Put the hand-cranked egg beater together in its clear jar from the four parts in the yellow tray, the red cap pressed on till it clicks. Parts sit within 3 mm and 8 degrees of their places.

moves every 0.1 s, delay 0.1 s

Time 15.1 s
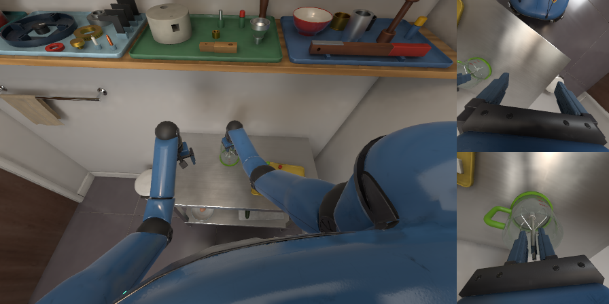C557 R503716398490598518412500452024e532638314 L450676348500600500407500464094e448642272

R500499500
hold
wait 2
R500488500
R500474500
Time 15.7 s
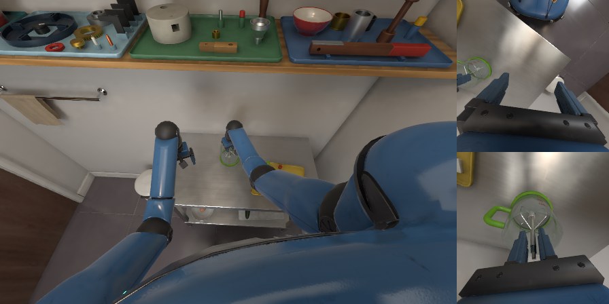C557 R502716398490598518412500452024e532638314 L450676348500600500407500464094e448642272

R501462499
R505457496500501500532
R519467487500506500500
R533483478499511499500
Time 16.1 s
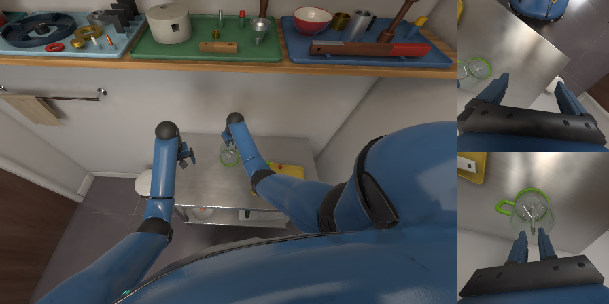C557 R503701397490598518412500453024e533640310 L450677348500600500407500464094e448642272

R540495473499513500500
R542501471500513500500
R542507471500513500500
R542511471499513500500
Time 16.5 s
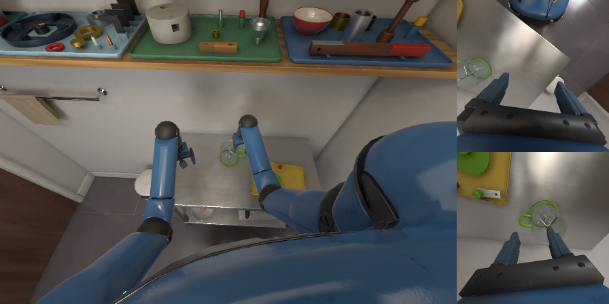C557 R520696386494598519405500470056e540648297 L450676348500600500407500464094e448642272

R541514471499513499500
R540516472500513499500
R539518473500513500500
R539519473500512500500
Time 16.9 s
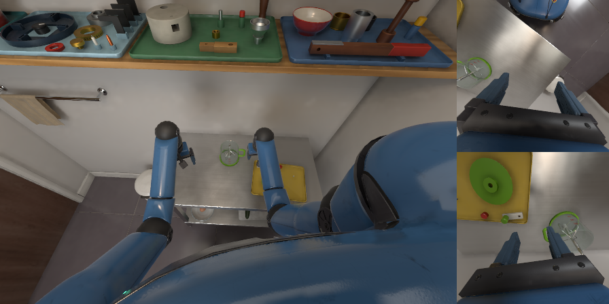C557 R538702374498598520401500489056e546652283 L450676348500600500407500464094e448642272

R539519473500512500500
R537520473500512499500
R533526476500511499500
R528531481500509500500
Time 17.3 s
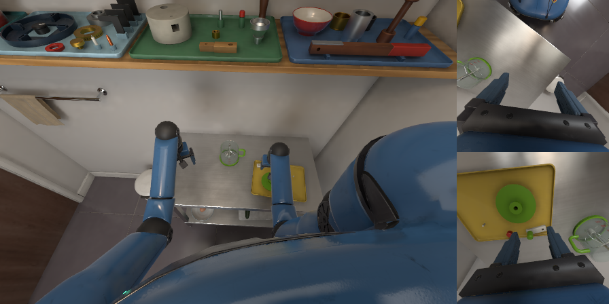C557 R555711362501598520400500508056e548654271 L450676348500600500407500464094e448642272

R518529488500505500500
R507523494500502499500
R502513498
hold
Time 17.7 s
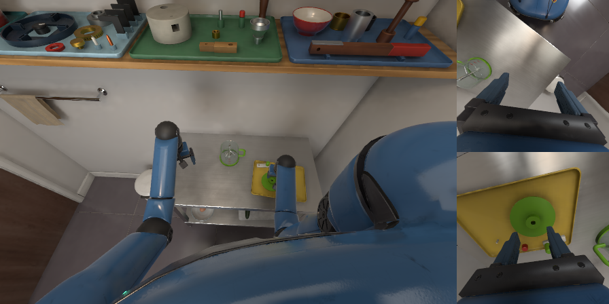C557 R564724356503598520402500517056e548654267 L450676348500600500407500464094e448642272

hold
hold
R498511500
R496522501
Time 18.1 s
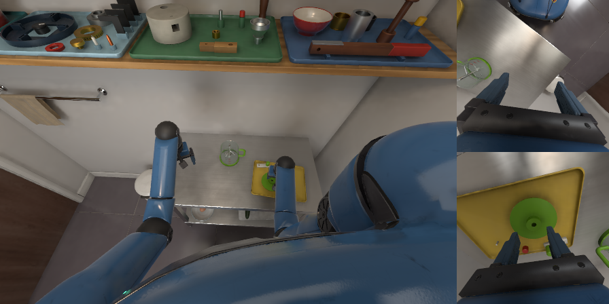C557 R564725356504598520402500517056e548654267 L450676348500600500407500464094e448642272

R497524501
R499519500
R500510499
hold
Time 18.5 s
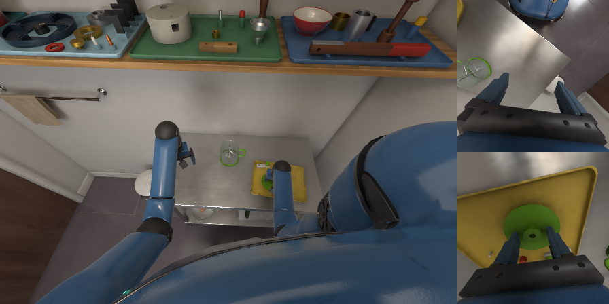C557 R563735356504598519402500517056e548654269 L450677348500600500407500464094e448642271

hold
hold
R500500500
R500500500500500500460
R500500500500500500460
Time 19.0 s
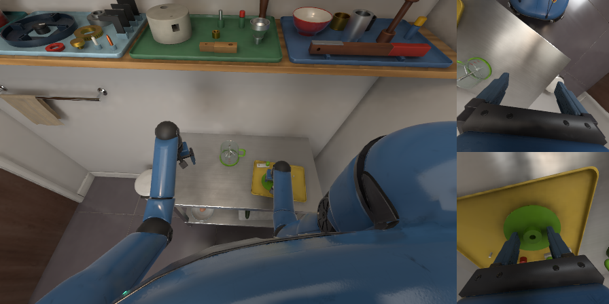C557 R563735356504598520402500517056e548654269 L450676348500600500407500464094e448642272

R500500500500500500460
hold
hold
R500499500500500500460
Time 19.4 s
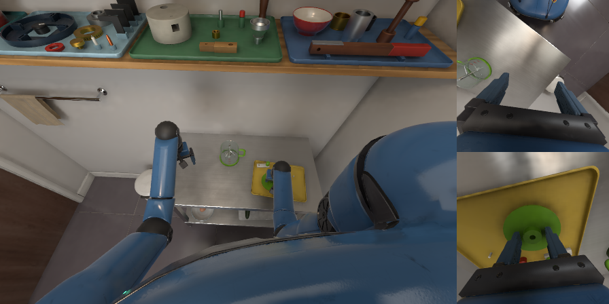C557 R563735356504598520402500517042e548654269 L450676348500600500407500464094e448642272

R500499500500500500490
R500499500500500500490
R500500500500500500490
hold
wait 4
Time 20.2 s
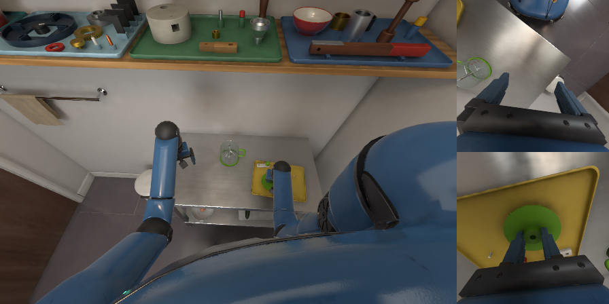C557 R563735356504598520402500517035e548654269 L450676348500600500407500464094e448642272

R500486500
R499471500
R496460502500499500500
R492453505499498500500
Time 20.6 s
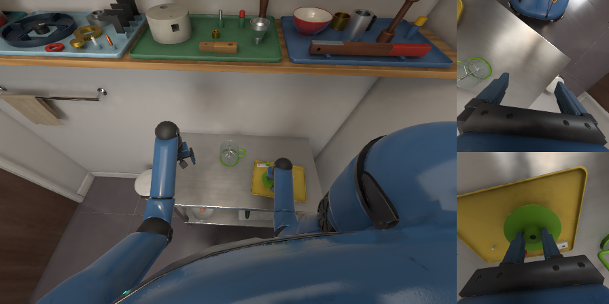C557 R562726356504598520401500517035e548654267 L450677348500600500407500464094e448642271

R484452511499496500500
R477455517500493500500
R470462521500491500500
R465467525500490501500
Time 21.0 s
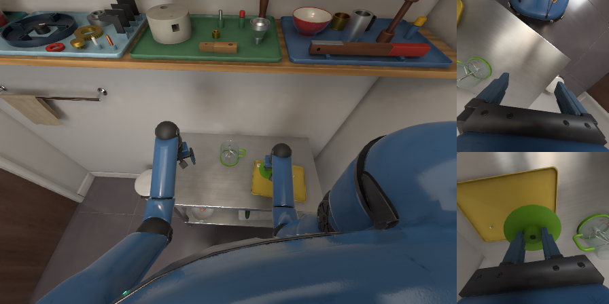C557 R554706362502598520400501509035e548654270 L450676348500600500407500464094e448642272

R462471527500489501500
R460475528500489500500
R459480528500489500500
R458484529500489501500
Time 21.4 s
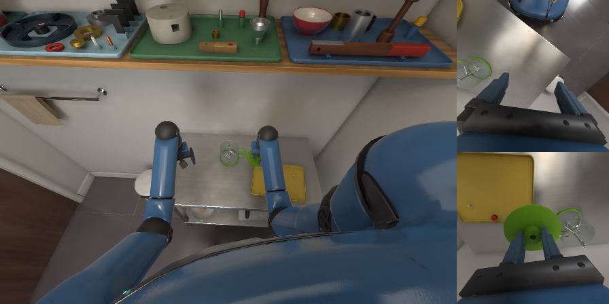C557 R537694374499598520400501493035e546652282 L450676348500600500407500464094e448642272

R456489530500490501500
R455493531500491500500
R456496531500491500500
R458499529500492501500
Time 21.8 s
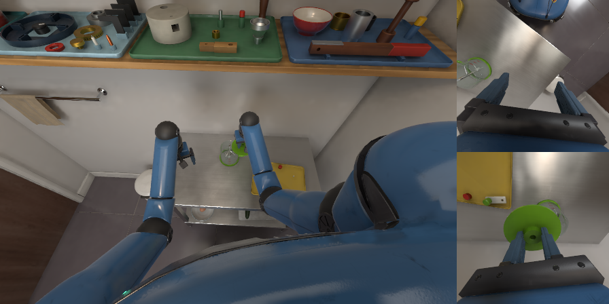C557 R517690388496598519403500478035e540647298 L450676348500600500407500464094e448642272

R465502524501493501500
R474505518501495500500
R485510510501497500500
R495512504
